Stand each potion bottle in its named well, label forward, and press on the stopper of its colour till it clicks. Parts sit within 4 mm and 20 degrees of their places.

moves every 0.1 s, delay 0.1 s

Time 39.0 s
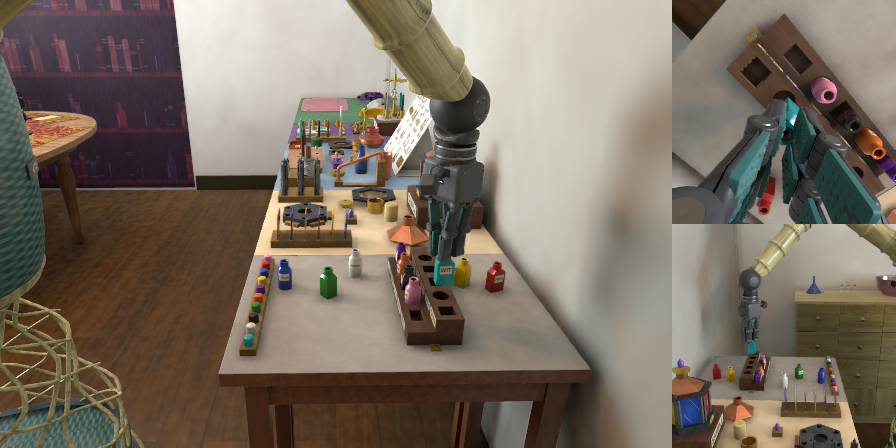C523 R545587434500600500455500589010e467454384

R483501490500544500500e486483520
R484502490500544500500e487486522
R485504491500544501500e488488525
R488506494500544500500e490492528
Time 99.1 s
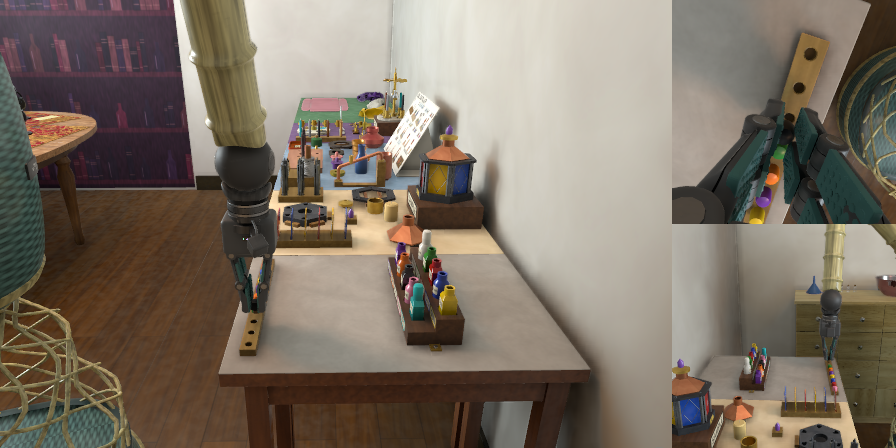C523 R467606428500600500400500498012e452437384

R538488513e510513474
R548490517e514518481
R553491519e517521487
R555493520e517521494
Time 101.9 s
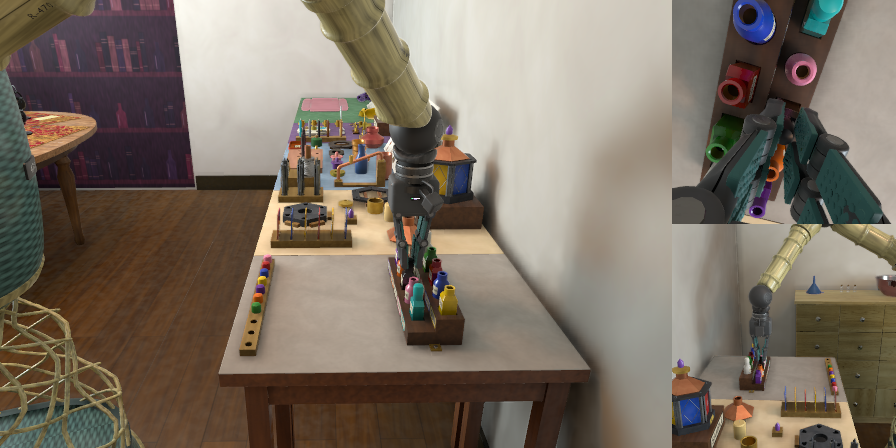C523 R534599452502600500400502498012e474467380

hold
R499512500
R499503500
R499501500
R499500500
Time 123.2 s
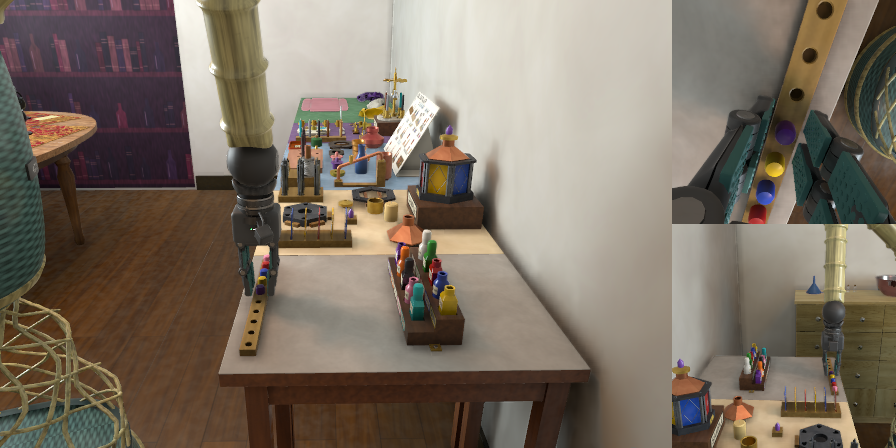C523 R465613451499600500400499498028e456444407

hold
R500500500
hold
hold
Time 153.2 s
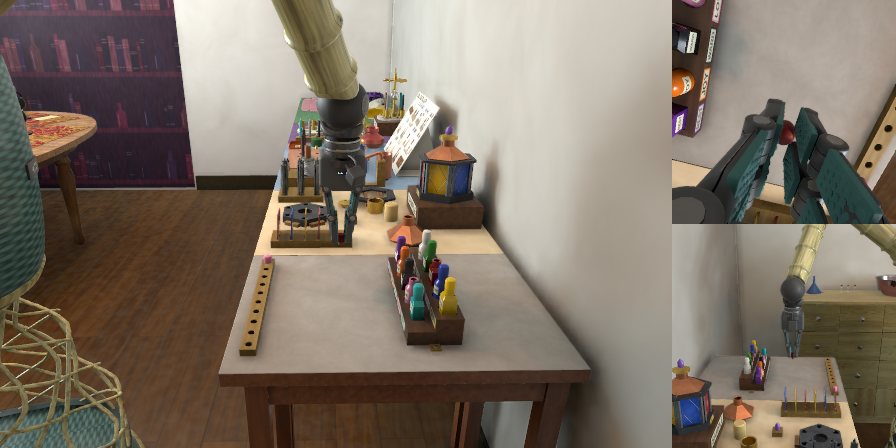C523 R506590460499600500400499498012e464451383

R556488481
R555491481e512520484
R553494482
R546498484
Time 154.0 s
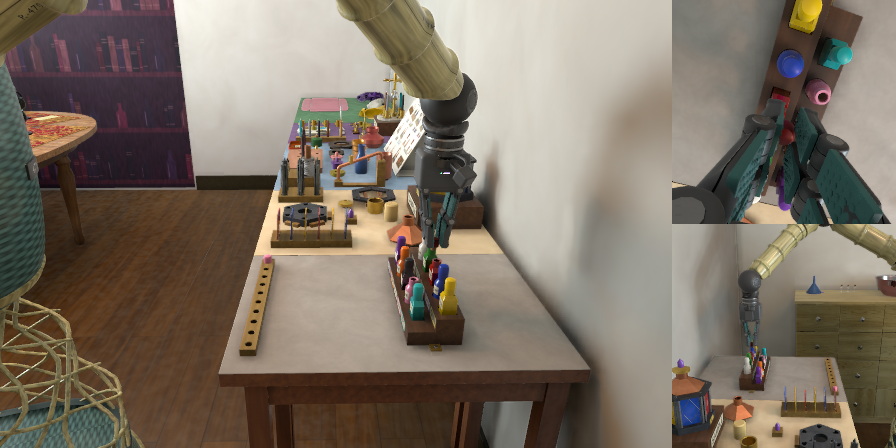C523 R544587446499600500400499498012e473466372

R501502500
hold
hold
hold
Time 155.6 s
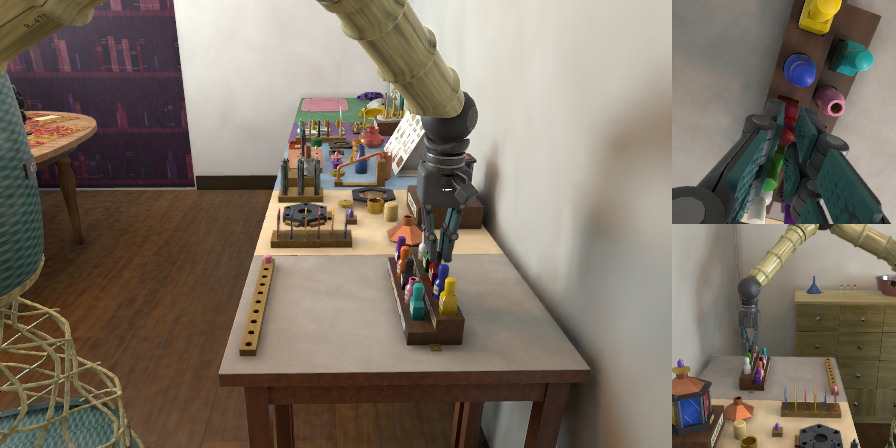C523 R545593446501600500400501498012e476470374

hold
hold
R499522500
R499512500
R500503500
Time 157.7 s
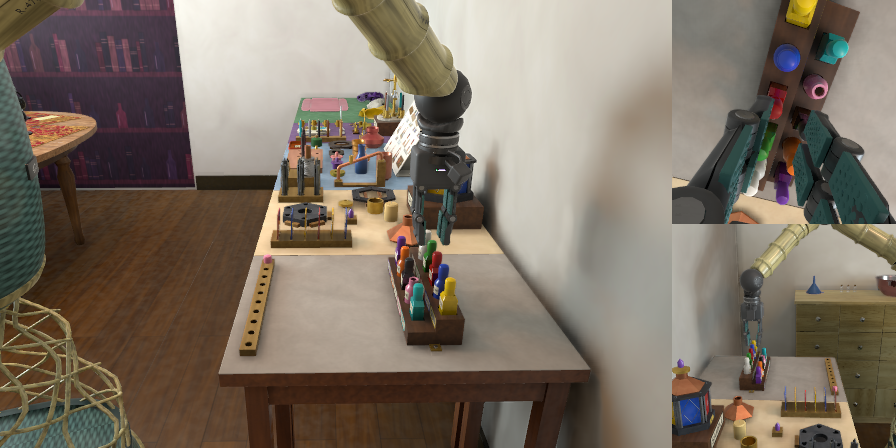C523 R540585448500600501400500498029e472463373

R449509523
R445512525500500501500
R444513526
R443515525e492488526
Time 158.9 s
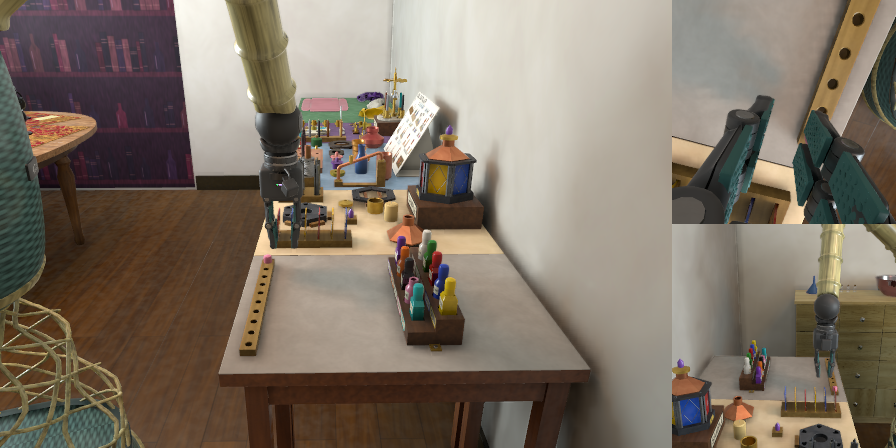C523 R472602479500600500400500498029e457446412

R485509507e497503516
R493505503e500502507
R498502501e501502502
Re501501499
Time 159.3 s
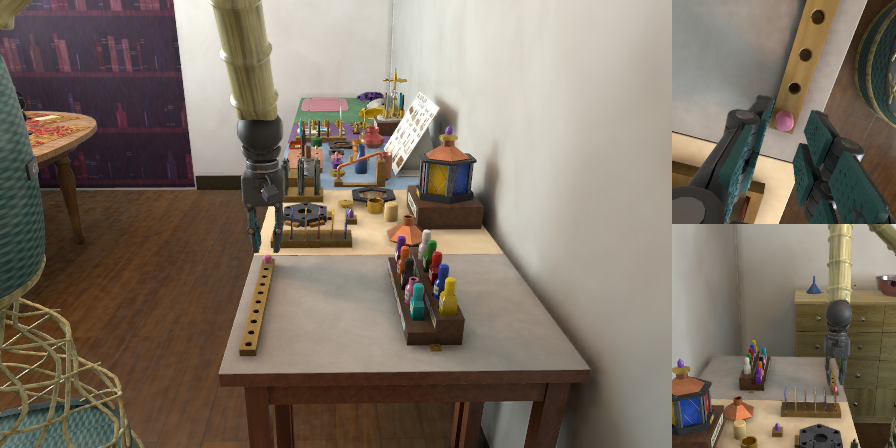C523 R464606483500600500400500498029e455446420

hold
R500501500
R500507500
R501513499
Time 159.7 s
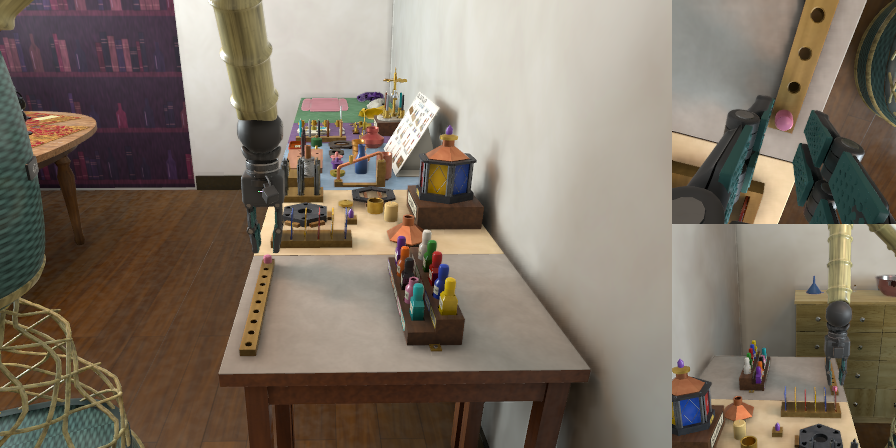C523 R464607483499600500400499498029e455447420

R501515499
R500512500
R499507501
hold
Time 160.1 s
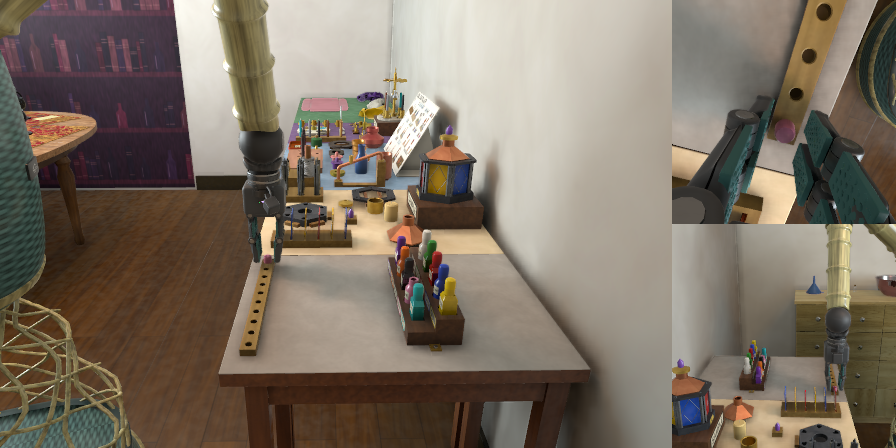C523 R464612482499600500400499498029e456450424

hold
hold
R500499500500500500471
hold
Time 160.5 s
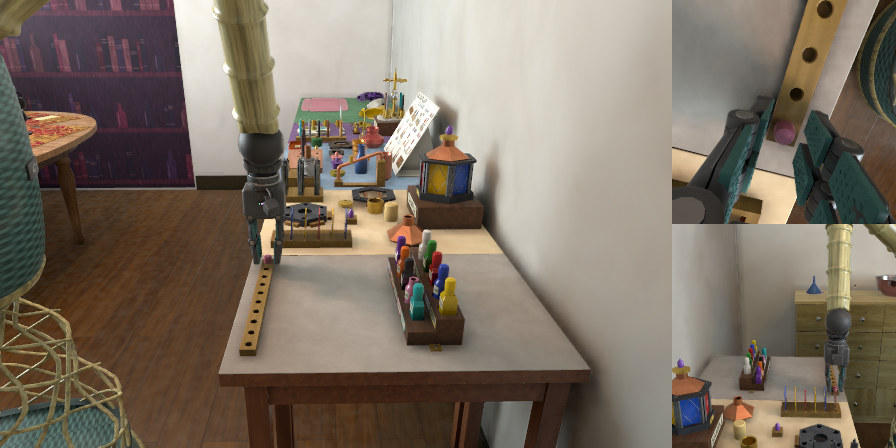C523 R464613483499600500400499498029e456450425

R500500500
hold
hold
hold
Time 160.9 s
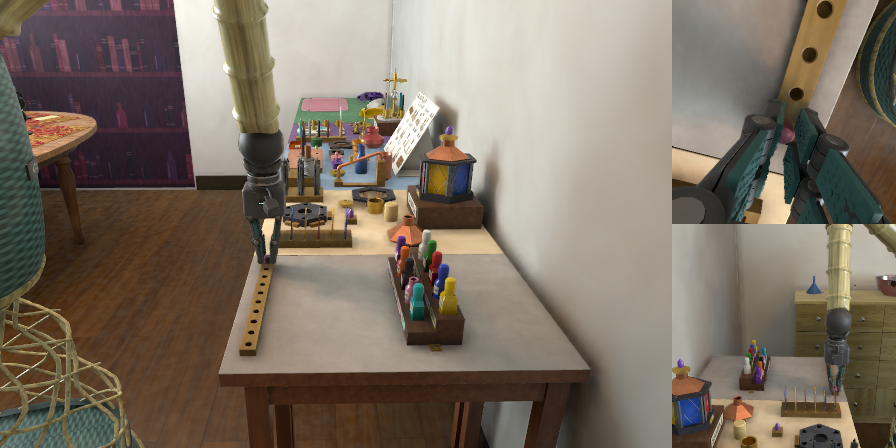C523 R464613483499600500400499498012e456450425

R500497500
R500491500
R502485498500502500500
R506483496500505500500
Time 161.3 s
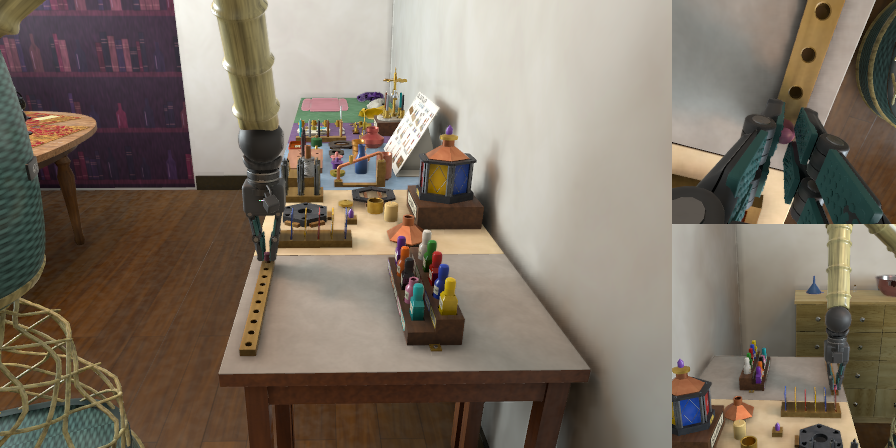C523 R464610482499600500400499498012e456449423

R514483492500510500500e500492481
R524483486500517500500e501492477
R533484480500523500500e501493475
R541484475499527500500e501494474
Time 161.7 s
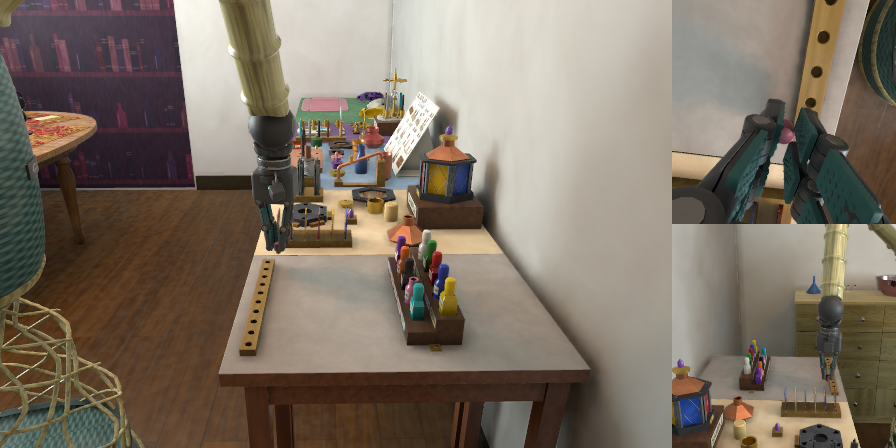C523 R472603478499600501402499518012e455445415

R546484472499529500500e502495474
R548485470500529499500e502496476
R548487470500529499500e501497479
R548487471499529499500e501499483
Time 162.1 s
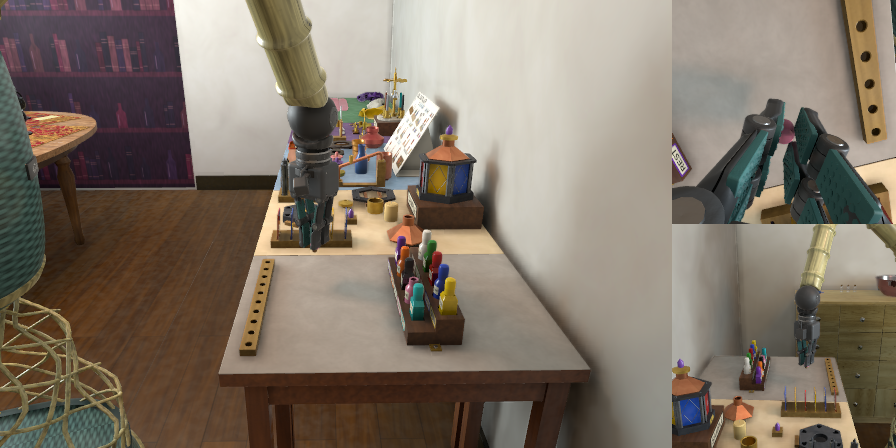C523 R492596465499600501418499558012e456443403

R549488471499530499500e502500486
R549489470499530499500e503502489
R548491470500529500500e505504491
R547493471500529500500e506506494
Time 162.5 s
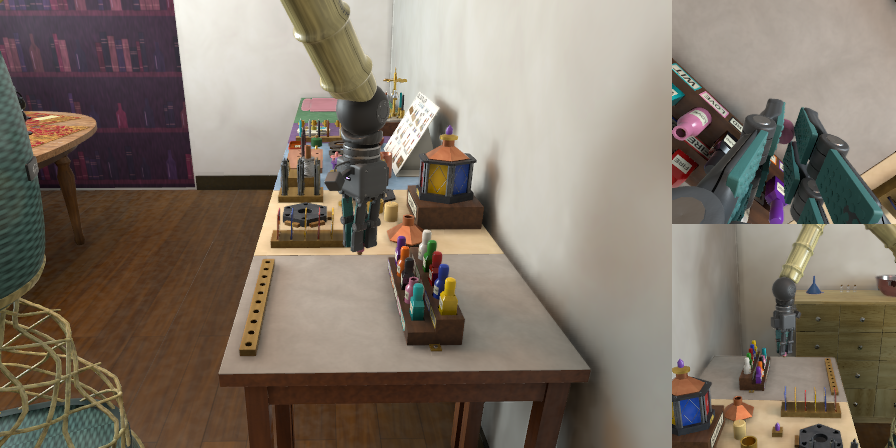C523 R513591452500600500452500588012e458444396

R543497474499528499500e507508498
R536502478499525499500e508510502
R527506484500519499500
R517510490500512499500
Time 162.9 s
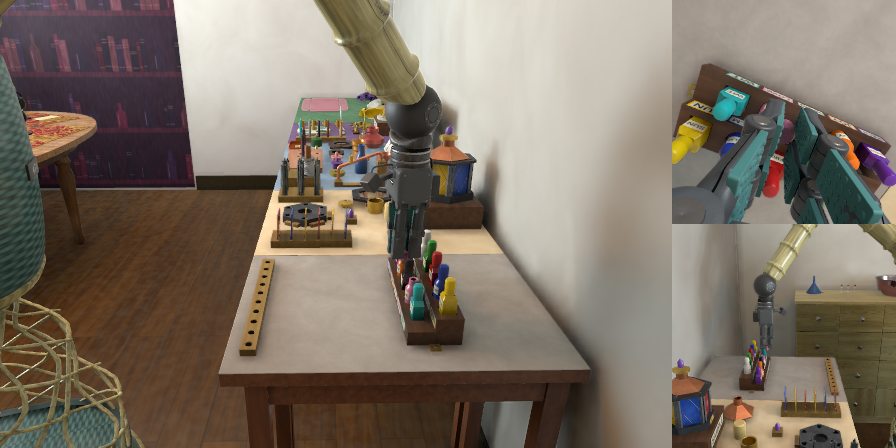C523 R531591441499600500490500599012e461447393

R509510494499506499500
R503505498
R500500501500501500500
hold
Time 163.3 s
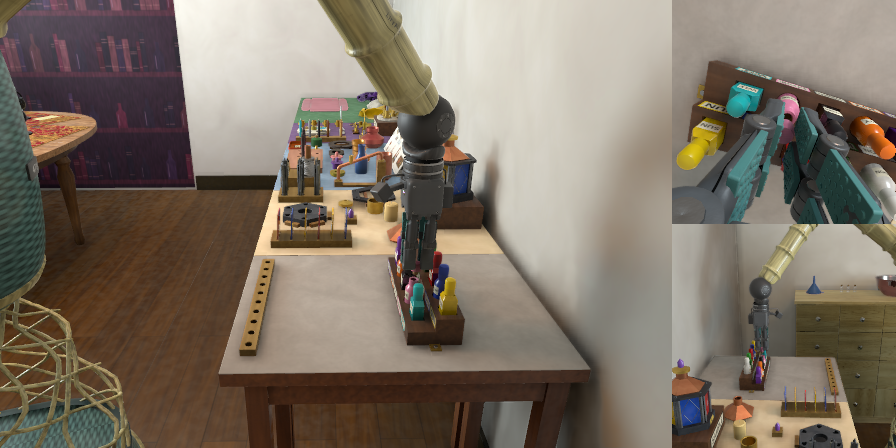C523 R534594439500600499498501600012e463450395

hold
R499504501
R499507502
R499509502
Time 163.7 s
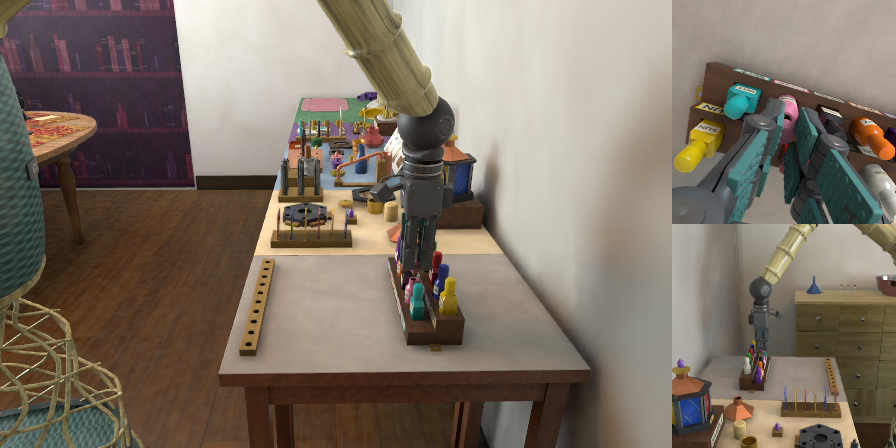C523 R534595439500600500499500600012e464451395

R500510501
R500510500
R500510500
R499512500
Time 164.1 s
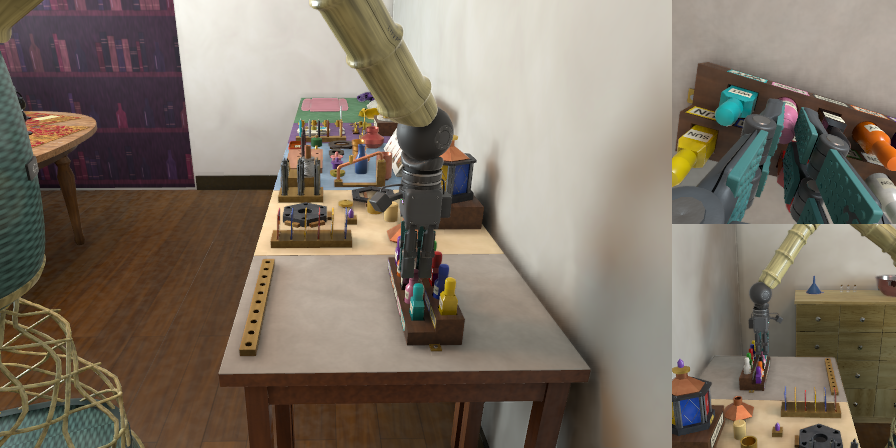C523 R534599440500600500499500600012e465453397

R500517500
R500521500
R500524500
hold
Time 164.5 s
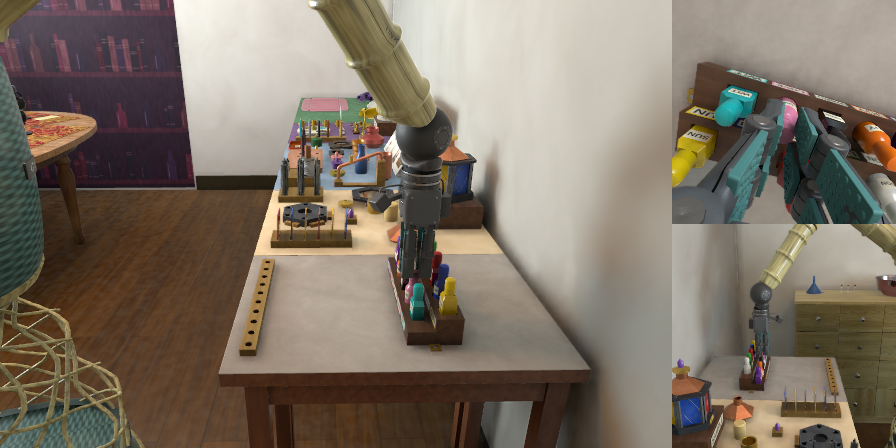C523 R534599440500600500499500600012e466453397

R500523501
hold
hold
R500513500
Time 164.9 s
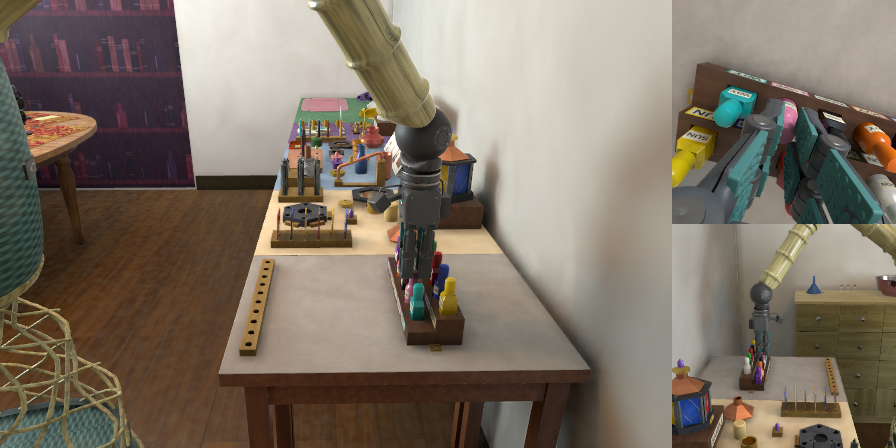C523 R534599440500600499499501600012e466454398

R500503500
R500501500
R500501500
hold
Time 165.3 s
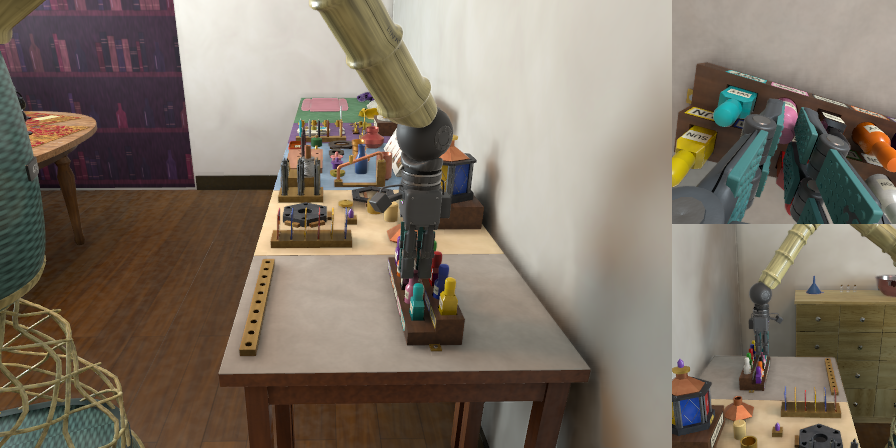C523 R534599440500600500499500600012e465453397

R500501500
R500501500500500500516
hold
hold
hold
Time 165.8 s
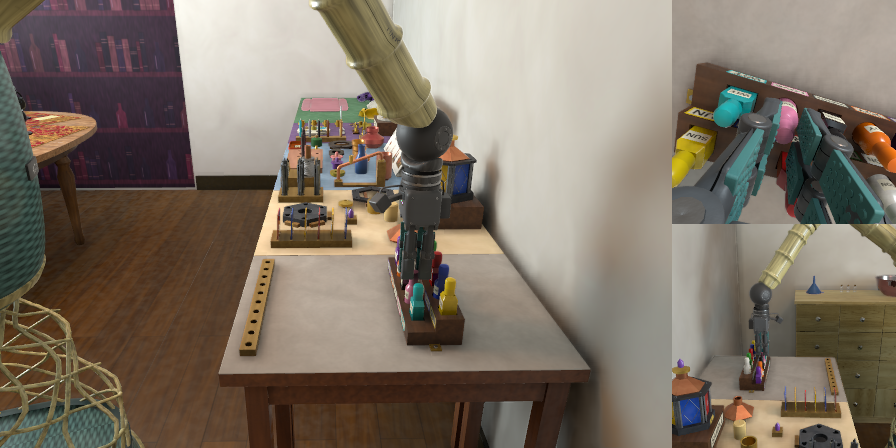C523 R534599440500600500499500600026e465453397

R499498500
R499490500
R498481500
R495473500
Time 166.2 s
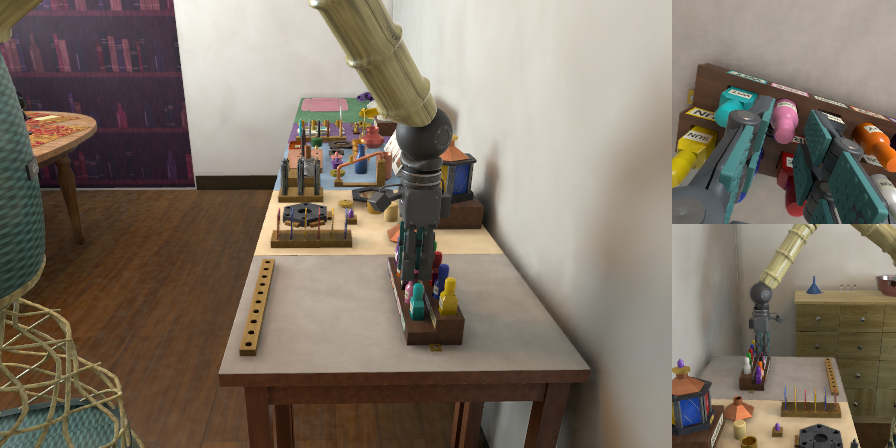C523 R534598440500600500499500600028e464452397

R490469500e485480489
R485465500
R480464500
R477463500501500500500
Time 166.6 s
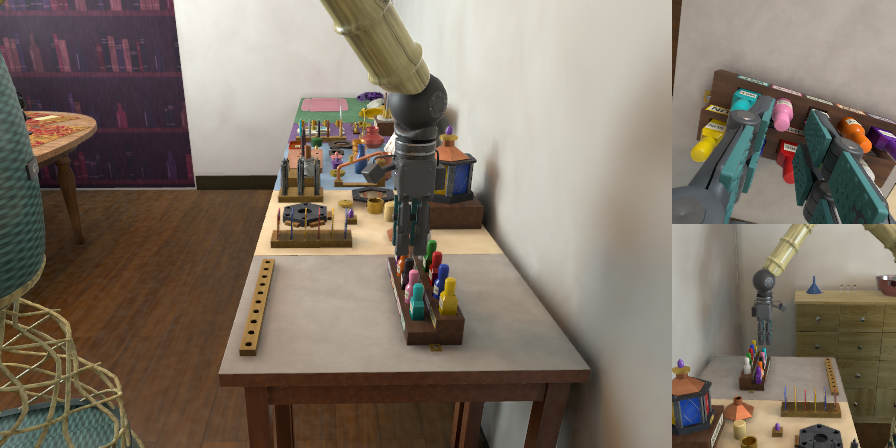C523 R530585440500600500499500600028e458443393

R476463500
R479465499
R483467500
R488472501
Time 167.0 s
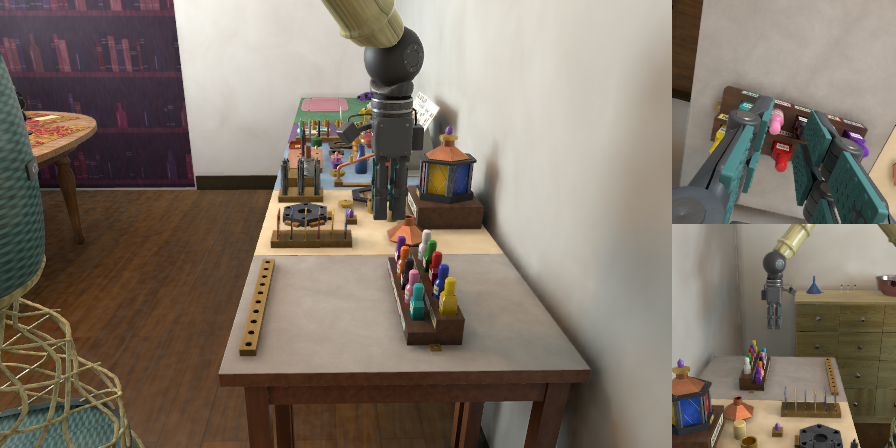C523 R520569439501600501498499600028e446431389

R493478500
R497488500
hold
hold
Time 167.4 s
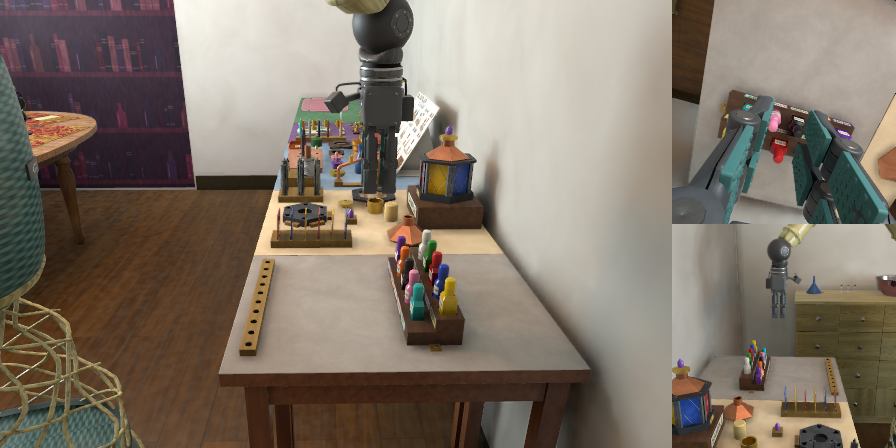C523 R517559439500600501498499600028e439426387

hold
hold
hold
hold
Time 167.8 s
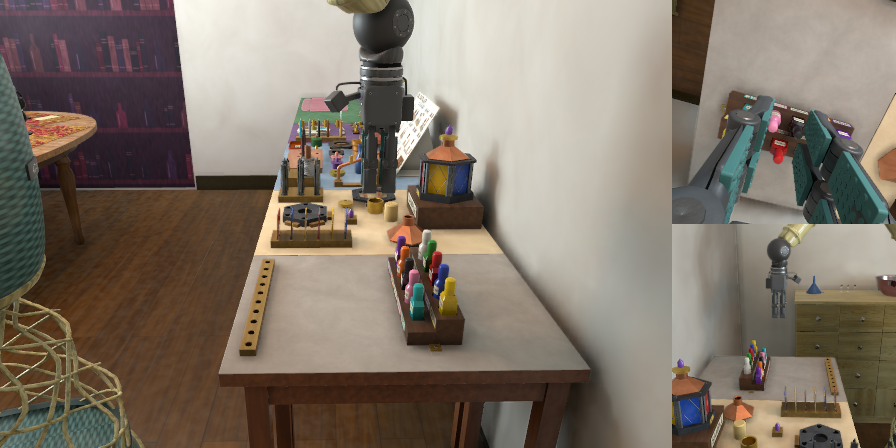C523 R517559439500600500498500600028e439426387

hold
hold
hold
hold
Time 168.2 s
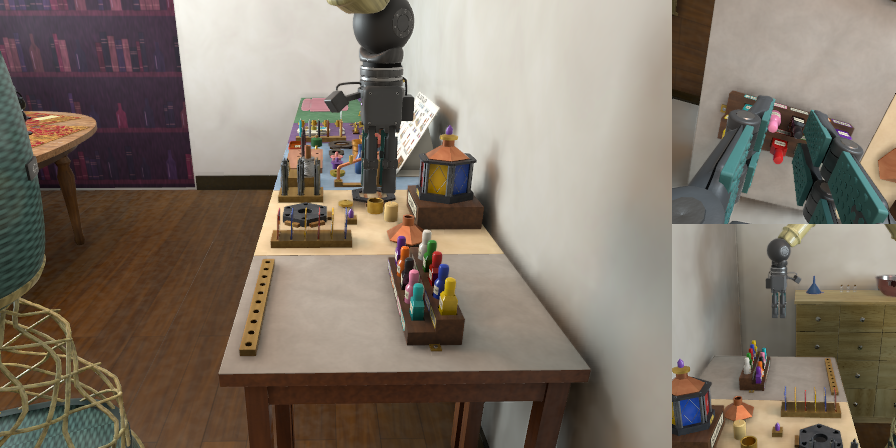C523 R517559439500600500498500600028e439426387

hold
hold
hold
hold
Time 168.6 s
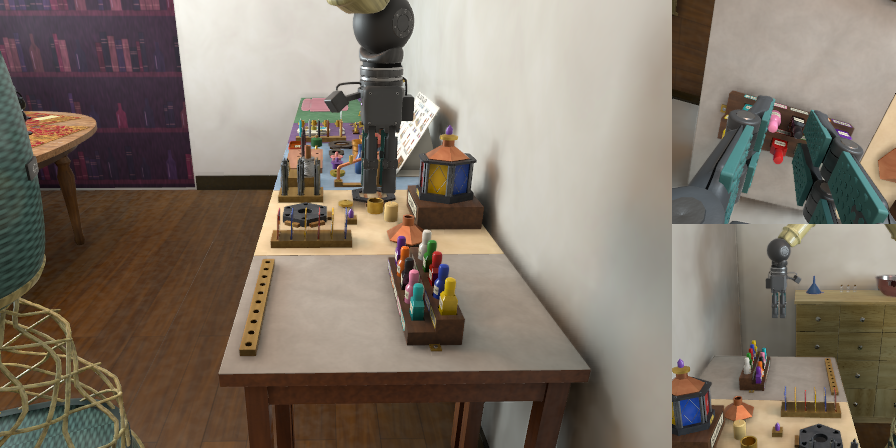C523 R517559439500600500498500600028e439426387

done
